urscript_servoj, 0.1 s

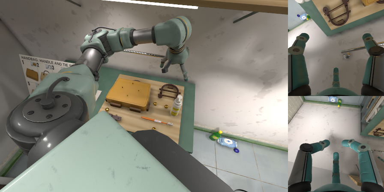R joints 75 65 -43 130 116 -116 7, 478 -300 424, 60 13 -79, -4 99 13, 38, tips 0 -27 147, 23 13 146, -23 13 146. L joints 74 49 -66 115 96 -114 39, 560 258 288, 48 5 -88, -48 85 -21, 142, tips 0 81 147, 71 -41 146, -71 -41 146. Torso joints 417. Base. Head 42 53. Camera 81 49 694, 44 40 -80, 67 -74 0
servoj([1.3147, 1.1342, -0.7554, 2.2716, 2.0233, -2.0160, 0.1147]) # right
rq_move(188) # right
set_thumb([0.000, -0.027, 0.147]) # right
set_index([0.023, 0.013, 0.146]) # right
set_middle([-0.023, 0.013, 0.146]) # right
servoj([1.2838, 0.8503, -1.1532, 2.0026, 1.6702, -1.9924, 0.6773]) # left
rq_move(0) # left
set_thumb([0.000, 0.081, 0.147]) # left
set_index([0.071, -0.041, 0.146]) # left
set_middle([-0.071, -0.041, 0.146]) # left
set_torso([0.417])
set_base([0.000, 0.000, 0.0000])
set_head([0.7358, 0.9242])

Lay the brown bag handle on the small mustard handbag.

servoj([1.3061, 1.1357, -0.7533, 2.2745, 2.0158, -2.0105, 0.1118]) # right
rq_move(187) # right
set_thumb([0.000, -0.028, 0.147]) # right
set_index([0.023, 0.013, 0.147]) # right
set_middle([-0.023, 0.014, 0.147]) # right
servoj([1.1405, 0.7969, -1.1492, 1.8765, 1.4857, -1.9084, 0.6936]) # left
set_thumb([0.000, 0.082, 0.147]) # left
set_torso([0.419])
set_base([0.000, 0.000, -0.0005])
set_head([0.7337, 0.9243])
